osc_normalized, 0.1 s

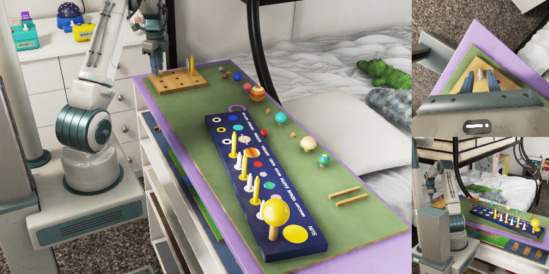R 409 453 55, -1 0 -100, 78 62 -1, 29. Base. Camera -49 -999 754, 34 76 -56, 91 -42 -1

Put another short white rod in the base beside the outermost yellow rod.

[0.001, 0.001, -0.006, 0.000, 0.000, 0.000, 1.00, 0.000, 0.000, 0.000]
